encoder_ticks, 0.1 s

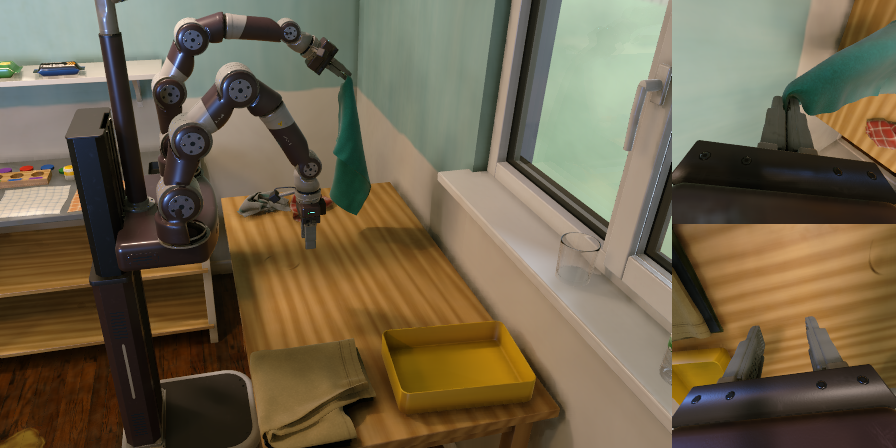R joints -5 15 18 116 1 30 4, 386 -161 237, 0 1 -100, 1 100 1, 50. L joints 3 -3 19 81 1 31 85, 579 218 579, 79 4 -61, -62 4 -79, 6. Torso joints 739. Base. Camera 124 -1555 1074, 21 85 -49, 97 -23 1
1996,2223,2258,3370,2061,2385,2092,50,2087,2016,2262,2965,2055,2403,3017,6,739,0,0,2048

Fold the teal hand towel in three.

1996,2223,2258,3370,2061,2385,2092,50,2087,2016,2262,2965,2055,2402,3017,8,739,0,0,2048
